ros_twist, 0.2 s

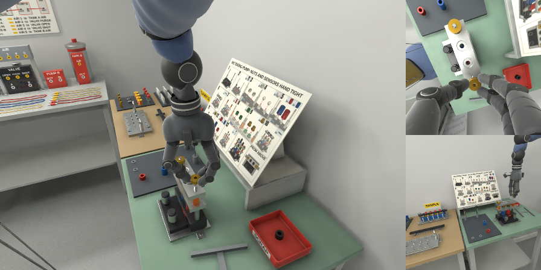R 562 -357 1049, 4 -3 -100, 74 -67 5, 15, tips 0 -19 176, 15 18 178, -15 18 178. Camera 285 -696 1435, 57 63 -53, 73 -68 -2

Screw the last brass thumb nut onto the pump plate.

twist: {linear: {x: -0.003, y: -0.001, z: -0.036}, angular: {x: 0.00, y: 0.00, z: 0.00}}
gripper: {position: 0.000}
thumb: {thumb_x: 0.000, thumb_y: 0.000, thumb_z: 0.000}
index: {index_x: 0.000, index_y: 0.000, index_z: 0.000}
middle: {middle_x: 0.000, middle_y: 0.000, middle_z: 0.000}
